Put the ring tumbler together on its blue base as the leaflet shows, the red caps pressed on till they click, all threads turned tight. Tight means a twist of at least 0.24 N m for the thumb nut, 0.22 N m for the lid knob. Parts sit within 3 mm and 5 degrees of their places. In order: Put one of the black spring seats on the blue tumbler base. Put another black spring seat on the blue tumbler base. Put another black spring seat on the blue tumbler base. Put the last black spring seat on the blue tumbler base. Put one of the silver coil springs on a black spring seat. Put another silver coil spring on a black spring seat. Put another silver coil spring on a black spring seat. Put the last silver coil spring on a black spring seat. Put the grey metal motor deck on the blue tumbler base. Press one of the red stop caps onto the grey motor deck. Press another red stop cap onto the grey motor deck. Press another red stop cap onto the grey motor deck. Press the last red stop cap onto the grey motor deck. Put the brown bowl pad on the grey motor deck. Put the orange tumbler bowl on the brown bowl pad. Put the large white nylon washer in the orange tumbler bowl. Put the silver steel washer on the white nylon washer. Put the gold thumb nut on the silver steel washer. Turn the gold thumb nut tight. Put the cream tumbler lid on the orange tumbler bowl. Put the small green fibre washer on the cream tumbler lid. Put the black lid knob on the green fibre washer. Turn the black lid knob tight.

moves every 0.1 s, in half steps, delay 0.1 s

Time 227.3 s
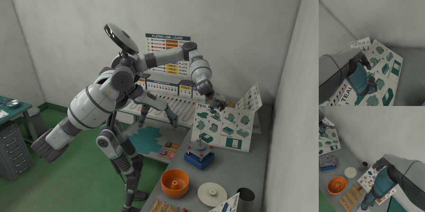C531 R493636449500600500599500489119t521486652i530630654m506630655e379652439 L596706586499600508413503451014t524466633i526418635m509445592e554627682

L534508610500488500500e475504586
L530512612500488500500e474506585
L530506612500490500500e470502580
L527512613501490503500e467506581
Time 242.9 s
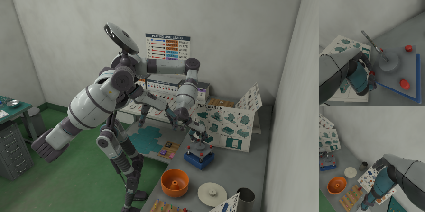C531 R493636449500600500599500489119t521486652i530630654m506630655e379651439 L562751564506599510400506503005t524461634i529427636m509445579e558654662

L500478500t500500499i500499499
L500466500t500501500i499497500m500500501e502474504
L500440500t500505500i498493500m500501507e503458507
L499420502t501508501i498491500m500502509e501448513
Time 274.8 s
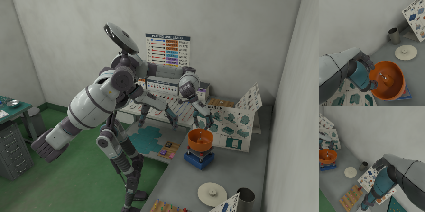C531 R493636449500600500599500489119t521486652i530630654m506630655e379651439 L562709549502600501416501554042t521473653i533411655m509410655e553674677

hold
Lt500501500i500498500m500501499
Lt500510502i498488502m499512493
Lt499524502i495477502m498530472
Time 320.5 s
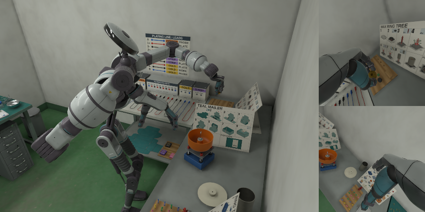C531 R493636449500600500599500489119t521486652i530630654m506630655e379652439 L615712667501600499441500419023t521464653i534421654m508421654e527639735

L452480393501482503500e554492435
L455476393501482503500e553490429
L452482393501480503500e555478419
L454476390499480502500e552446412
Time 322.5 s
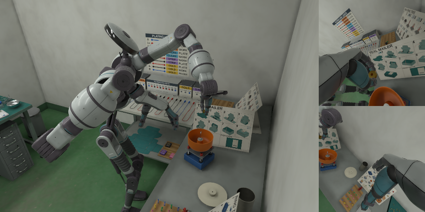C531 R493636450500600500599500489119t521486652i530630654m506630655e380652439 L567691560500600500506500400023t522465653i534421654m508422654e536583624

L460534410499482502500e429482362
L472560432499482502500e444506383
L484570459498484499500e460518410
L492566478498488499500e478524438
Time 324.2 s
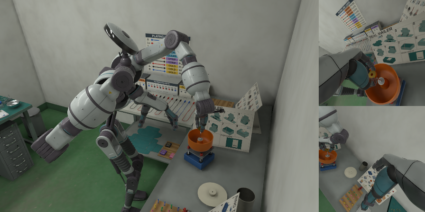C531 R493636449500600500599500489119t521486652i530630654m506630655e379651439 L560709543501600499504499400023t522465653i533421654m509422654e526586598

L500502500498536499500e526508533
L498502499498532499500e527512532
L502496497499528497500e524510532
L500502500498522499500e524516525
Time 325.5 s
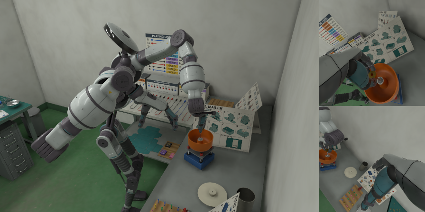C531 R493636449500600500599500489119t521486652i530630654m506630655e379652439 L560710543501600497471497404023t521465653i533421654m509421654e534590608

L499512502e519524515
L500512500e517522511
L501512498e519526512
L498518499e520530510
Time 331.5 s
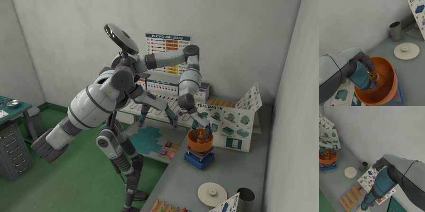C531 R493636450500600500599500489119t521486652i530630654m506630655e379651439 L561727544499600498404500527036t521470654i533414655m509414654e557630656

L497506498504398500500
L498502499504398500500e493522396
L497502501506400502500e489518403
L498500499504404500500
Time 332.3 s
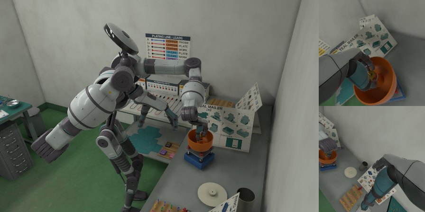C531 R493636449500600500599500489119t521486652i530630654m506630655e379652439 L560727543501600498443499418036t521470654i533414655m509414654e556644630

hold
hold
hold
hold
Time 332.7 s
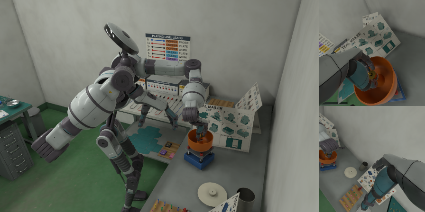C531 R493636450500600500599500489119t521486652i530630654m506630655e379652439 L560727543500600499446499416036t521470654i533414655m509414654e555645629

L499502497
hold
hold
hold
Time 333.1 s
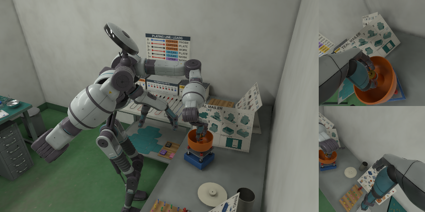C531 R493636449500600500599500489119t521486652i530630654m506630655e379652439 L560727543500600499445499416036t521470654i533414655m509414654e555645629

L500500500500502500500t500496500i500503500m500502500e501508503
L500500500500504500500t500493500i500505500m500505500e501516506
L500500500500506500500i500505500e501512506
L500500500500508500500t500495500i500505500m500505500e501504506
L500500500500510500500t500494498i500503499m500502499e501506506
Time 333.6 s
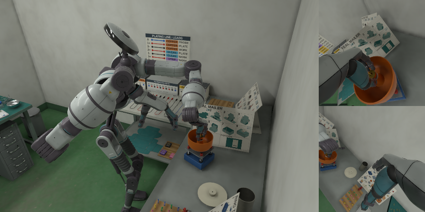C531 R493636449500600500599500489119t521486652i530630654m506630655e379652439 L560727543500600499443499418027t522465654i534418655m509418655e556647630

L500502500500512500500t501482494i499509497m500507497e502512508
L500502500500520500500t502472490i498513496m499511495
L500500500500534500500t502475492
L502498501500566500500
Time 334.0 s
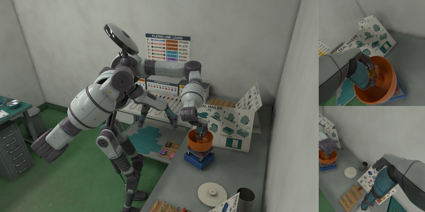C531 R493636449500600500599500489119t521486652i530630654m506630655e379652439 L560727543499600499436499423023t522463653i534419654m509419654e556648631

L502500501498596499500t502476492e511448569
L501498503498612499500
L501498503498616499500e506448606
L502498501499618502500t501477493
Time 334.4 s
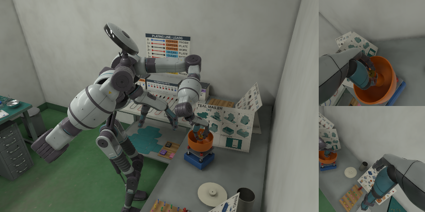C531 R493636449500600500599500489119t521486652i530630654m506630655e379652439 L560727543500600500402500482022t522462653i534419654m508420654e558637648

L503498502499618502500e497466619
L502498501496614502500t501478493m501509497e494472610
L502498501496608502500t501479493i499511497
L503498499496594502500i499510497e488468566
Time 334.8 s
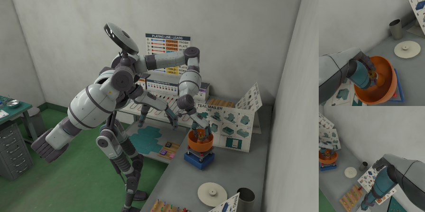C531 R493636450500600500599500489119t521486652i530630654m506630655e379652439 L560727544500600501420499560022t522462653i534419654m508420654e557630668

L501498498496578502500t501480494m500509497
L501498498498568503500m500508497e489450510
L499500497498562503500t500481494i498509497
L499498497498554503500e491444480
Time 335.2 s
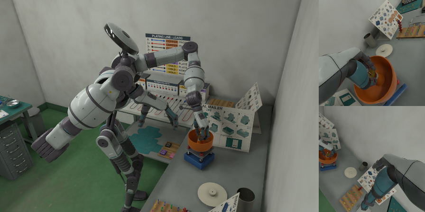C531 R493636450500600500599500489119t521486652i530630654m506630655e379651439 L560727544500600501463499593022t522463653i534420654m508420654e554621671

L501498498499544502500t501481494
L502498497499540502500e504518505
L500498496499538502500t502479494i498509498e510572528
L500498496499540502500e513606539
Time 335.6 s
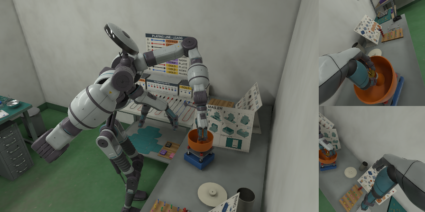C531 R493636449500600500599500489119t521486652i530630654m506630655e379652439 L561727544500600500494500600023t522464653i534420654m508420654e555623672

L499498497499534502500
L499498497e505556515
Le501520506
L498498496500500500500t500480494
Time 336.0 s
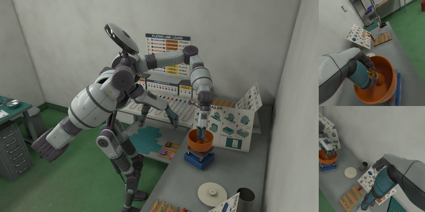C531 R493636450500600500599500489119t521486652i530630654m506630655e379652439 L561727544500600499512501599023t522463653i534420655m508420654e556635676

hold
Lt500489498i499505499m500504499
L498498496499494502500t500499500i500501500m500501500
L498498496500486500500t500501500i500499500m500499500
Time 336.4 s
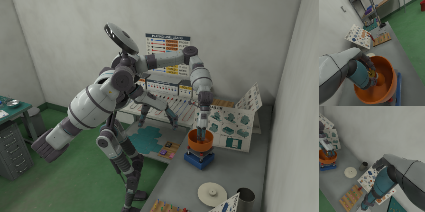C531 R493636450500600500599500489119t521486652i530630654m506630655e379652439 L561727544500600499512501599023t522464653i534420655m508420654e556634676

L499500497502472501500
L498500499502462501500i500498500m500498500
L497500501500456500500t501499500m500498500e496478502
L497500501500454500500t501502499i500496500m500496500e500530519
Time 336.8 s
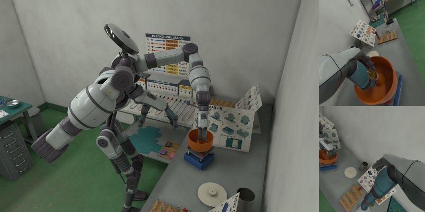C531 R493636449500600500599500489119t521486652i530630654m506630655e379652439 L561727543499600500496500600028t521467654i534418655m508419654e555627674

L498502499498452499500t502502499m500497500e503576528
L500500500498446499500m500499500e504598527
L502502501499434497500t500502500e504596512
L502500501501422498500m500499500
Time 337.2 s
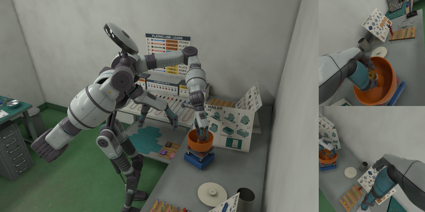C531 R493636450500600500599500489119t521486652i530630654m506630655e379652439 L560727543499600499458500591033t523469653i534415655m508416654e556643679

L501496498501412498500
L499500497501404498500t499500500e509534434
L499502497501398498500
L499500497502398497500m501499500e508528398
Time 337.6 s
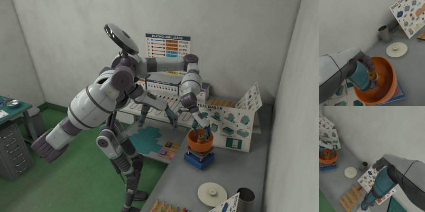C531 R493636450500600500599500489119t521486652i530630654m506630655e379652439 L560727543498600499413499549035t522470653i534415655m508415654e557652668

L498502499504398498500e503530392
L501500498504396498500e498532389
L498500499503396499500e497498386
L497504501504398500500e496444384
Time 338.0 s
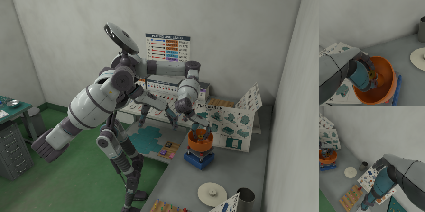C531 R493636449500600500599500489119t521486652i530630654m506630655e379652439 L560727543499600497402498479035t522470653i534414655m509414654e557657648

L500498500506398499500e491412385
L503494499506398499500e485454405
L500498500504424500500
hold
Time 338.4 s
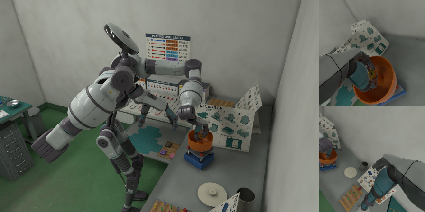C531 R493636449500600500599500489119t521486652i530630654m506630655e379651439 L560727543500600498439498421035t522470653i534414655m509414654e556648631

hold
hold
hold
hold
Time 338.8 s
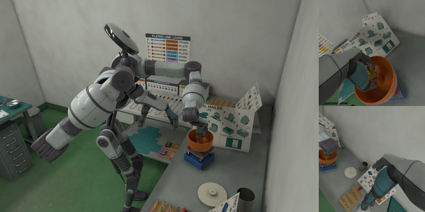C531 R493636450500600500599500489119t521486652i530630654m506630655e379652439 L560727543499600499445499417035t522470653i534414655m509414654e555649630

Lt500498500i500503500m500502500
L500500500500502500500t500496500i500505500m500504500
L500500500500506500500i500505500e501482498
L500500500500508500500t500496500i500502500m500504500e499470497
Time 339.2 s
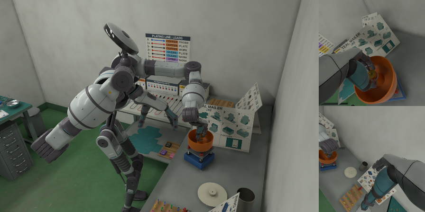C531 R493636449500600500599500489119t521486652i530630654m506630655e379652439 L560727543499600499444499417030t522467653i534417655m509417654e556648630

L500500500500510500500t500497500i500500499m500504500e499466497
L500500500500512500500t500502500m500504500e500468500
L500502500500520500500t501489497i499508498m499504498
L500500500500534500500t502477493i498514497m499509496
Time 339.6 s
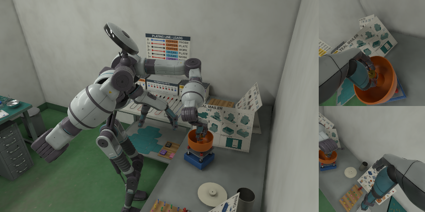C531 R493636449500600500599500489119t521486652i530630654m506630655e379652439 L560728543500600500438499422027t522467653i534418654m509420654e556641630

L500498500500566500500t502476493i498514497m499509496e506462539
L500498500498596499500t502476493i498514496m500510496e508462569
L500498500498612499500t503476492i498515496
L500498500497616501500t504474491i498515495m500511495
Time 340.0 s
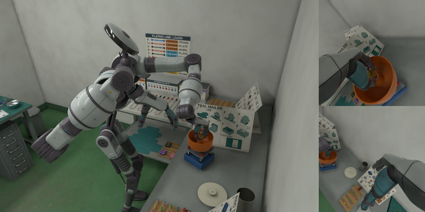C531 R493636449500600500599500489119t521486652i530630654m506630655e379651439 L560728543500600500407500463023t521463652i534419654m509421653e557635641

L500498500499616502500t504473491i498516495e503468614
L500498500499616502500t504475492i498515496m499511496e499468613
L501498498497614501500t504476492i497514496m499510496e494470610
L500498500496612502500t504478493i497513496m499509497
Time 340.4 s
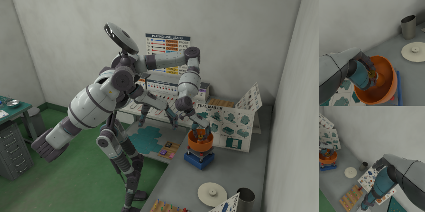C531 R493636450500600500599500489119t521486652i530630654m506630655e379652439 L560728544500600501410500543022t520464652i534420654m509421653e557628662

L500498500496596502500t504479494i498512497m500508497e488466563
L498498499498578503500t504481494m500507497
L499498497500566504500i499512496
L498500496500560504500t503482495i498512496e487434482
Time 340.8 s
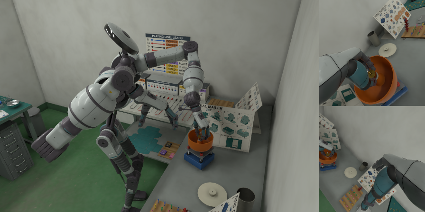C531 R493636450500600500599500489119t521486652i530630654m506630655e379651439 L560727544501600501454500589023t521464652i534420655m508421654e554619670

L497498498498548503500t503483495m500506498
L498498499499540502500t504480495m500507498
L499498497500536500500t504479494e503508499
L499498497500536500500m500507497e513562528
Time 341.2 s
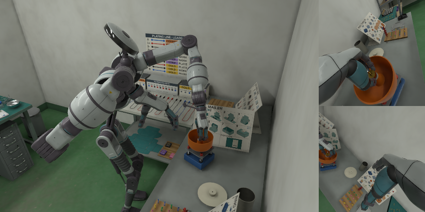C531 R493636449500600500599500489119t521486652i530630654m506630655e379652439 L561727543500600500486500599023t521464653i533420654m508422654e553612666

L498498499499536502500e517602547
L498498499499534502500t504479494m500505498e514610545
L498498499499524502500
hold
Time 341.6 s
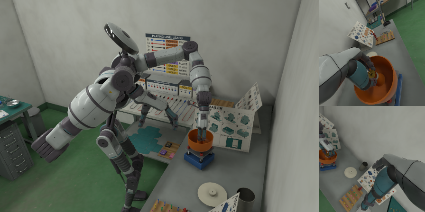C531 R493636450500600500599500489119t521486652i530630654m506630655e379652439 L561727543500600499510501599023t521465653i533420654m508422653e556630674

hold
Lt502480494
Lt502483495i499510497m500504498
L497498498500498500500t501493498i500504499m500502499
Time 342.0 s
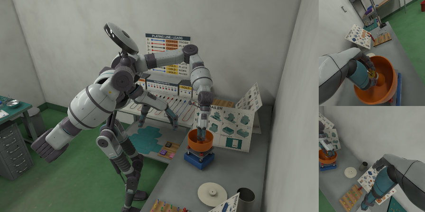C531 R493636449500600500599500489119t521486652i530630654m506630655e379651439 L561727543500600499512501599023t522465653i533420654m508422654e556631674

L496498500500494500500t500501500i500499500m500499500
L496498500502482501500
L497498498502468501500m500499500
L497500501502460501500t501500500i500499500m500499500e492438478
